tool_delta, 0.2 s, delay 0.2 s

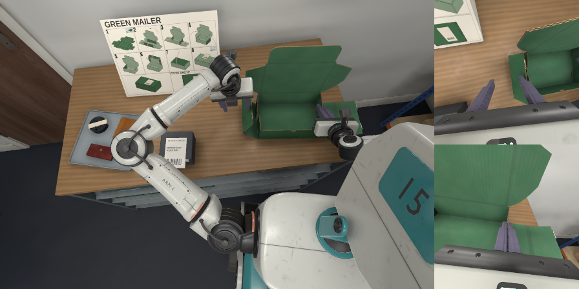R 362 772 445, 0 54 84, 100 0 -1, 2. L 34 704 418, 15 98 16, 99 -15 0, 69. Base. Camera 819, -5 93 36, 100 5 0

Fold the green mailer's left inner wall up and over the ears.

R491501505500501500498 L501557503510502502501 B500500500
